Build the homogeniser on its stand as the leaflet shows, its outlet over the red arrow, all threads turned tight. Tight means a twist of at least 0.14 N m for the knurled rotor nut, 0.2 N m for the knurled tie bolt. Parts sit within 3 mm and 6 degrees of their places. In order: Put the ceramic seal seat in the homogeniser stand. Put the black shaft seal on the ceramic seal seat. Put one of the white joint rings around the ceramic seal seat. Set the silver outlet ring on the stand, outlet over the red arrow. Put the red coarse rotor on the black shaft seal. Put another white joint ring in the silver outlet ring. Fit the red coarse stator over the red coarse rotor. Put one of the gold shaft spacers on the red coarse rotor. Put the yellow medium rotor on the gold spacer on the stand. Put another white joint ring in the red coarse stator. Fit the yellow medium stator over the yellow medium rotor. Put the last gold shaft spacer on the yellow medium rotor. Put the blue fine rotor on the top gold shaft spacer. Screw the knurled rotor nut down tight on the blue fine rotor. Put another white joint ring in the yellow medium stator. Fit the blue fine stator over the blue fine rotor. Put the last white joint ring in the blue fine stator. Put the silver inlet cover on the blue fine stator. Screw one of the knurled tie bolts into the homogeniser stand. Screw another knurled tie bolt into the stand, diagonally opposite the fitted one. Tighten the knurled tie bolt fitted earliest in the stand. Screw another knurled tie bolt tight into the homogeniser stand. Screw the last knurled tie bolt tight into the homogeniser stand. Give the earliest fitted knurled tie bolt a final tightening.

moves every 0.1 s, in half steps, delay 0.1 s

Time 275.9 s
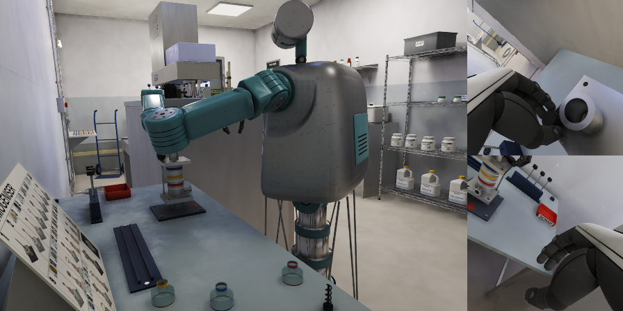C510 R499531599499600500402499481038t514520624i524573625m507573625e583490644 L434543524500600499543499410021t515471625i524434625m506435626e461518436

L498500501500540500500t501486496i499506499m500505497
L497500497500600500500t503477492i498510497m499509495
L498498499502616499500t502476492i499510497m499510496
L496498501500620500500t501476491i498511496m500512495
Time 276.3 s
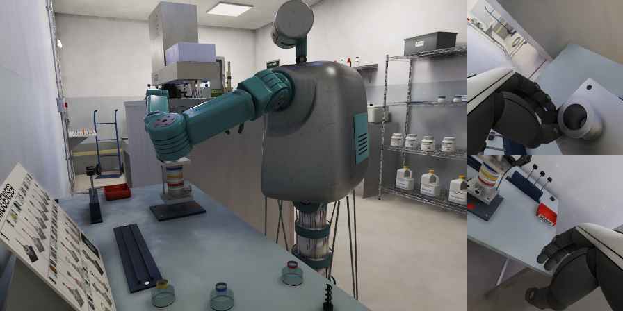C510 R499531599499600500402500481038t514520624i524573625m507573625e583490644 L434544523500600499516499401016t517467624i524436625m506436625e460517438

L499498502500624500500
L499498502500626500500t500488496i499506498m500506498
L501498504499626498500t499500500i500499500m499500500e464476606
L501498504499572498500t500501500i500499500m499499500e477470557
